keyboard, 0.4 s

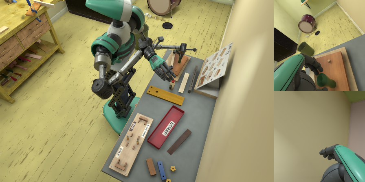R 184 764 672, 67 57 -47, -1 -63 -78, 96, tips 15 -12 123, 21 106 124, 4 106 125, -13 107 122, -28 104 102. L 416 1257 1327, 1 100 0, -13 0 -99, 38, tips 15 -20 125, 24 -74 126, 6 -73 125, -10 -40 66, -21 -39 60. Base. Camera 1375, 0 81 59, 100 0 0

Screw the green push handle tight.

L> w1 e1 x22 thumb 0 -13 0 index 0 13 0 middle 0 12 0
